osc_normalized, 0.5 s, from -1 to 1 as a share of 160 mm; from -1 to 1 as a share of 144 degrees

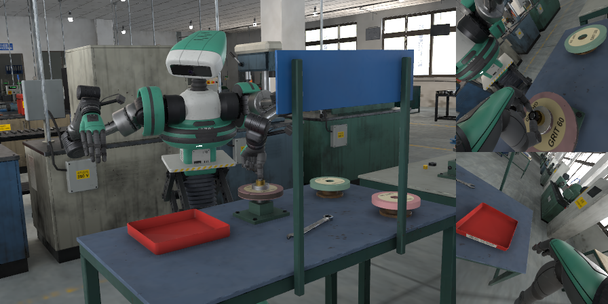R 373 -418 232, 0 1 -100, 100 1 0, 96, tips 15 -12 123, 21 106 124, 4 106 125, -13 107 122, -28 104 102. L 495 72 128, -1 0 -100, 97 -24 -1, 8, tips 17 -29 106, 18 -62 107, 6 -43 73, -10 -40 65, -21 -39 59. Base. Camera 1863 -480 475, -94 31 -17, 32 95 -4

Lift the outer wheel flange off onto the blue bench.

[0.000, 0.000, 0.000, 0.000, 0.000, 0.000, -1.00, 0.000, 0.000, 0.000, 0.000, 0.000, 0.000, 0.000, 0.000, 0.000, 0.000, 0.000, 0.000, 0.000, 0.000, 0.000, 0.019, -0.002, 0.007, 0.003, -0.001, 0.393, 1.00, 0.002, -0.030, -0.011, 0.005, 0.031, -0.011, 0.002, 0.000, -0.024, 0.001, 0.000, -0.026, 0.002, -0.006, -0.024, 0.000, 0.000, 0.000]
